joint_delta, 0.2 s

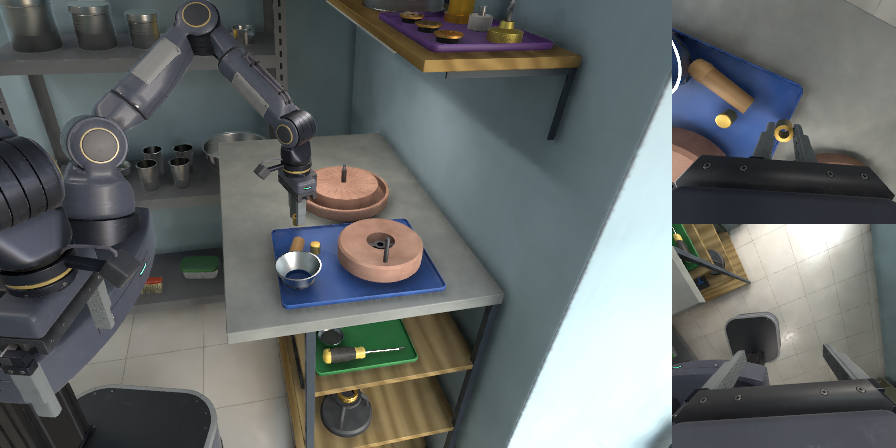R joints 85 -26 57 121 4 64 -30, 291 -308 231, 0 0 -100, 0 -100 0, 110. L joints 39 42 40 102 -58 58 -116, 465 284 50, 0 0 -100, -54 84 0, 25. Torso joints 543. Camera 585 -634 653, -2 83 -56, 100 5 3

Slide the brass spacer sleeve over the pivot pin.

R500500501500500500500500 L524492511420541550429494
